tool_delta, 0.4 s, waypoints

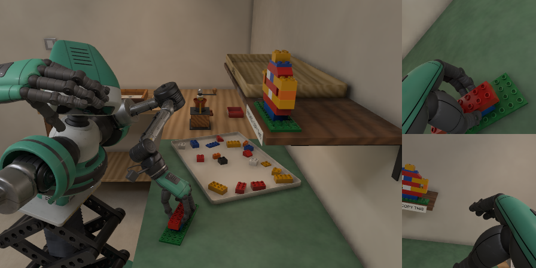R -195 156 471, 65 70 30, 76 -59 -27, 96, tips 15 -12 123, 21 106 124, 4 106 125, -13 107 122, -28 104 102. L -65 579 749, 3 100 -3, -95 3 30, 25, tips 15 -26 124, 24 -67 125, 7 -66 124, -11 -42 56, -22 -42 51. Base. Camera 621, 0 39 92, 100 -1 0

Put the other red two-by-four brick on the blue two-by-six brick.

R499501501i500500500m500500500r500500500 L499501502499499500488t500501500i500500500m500500500r500500500l500500500 B500500500
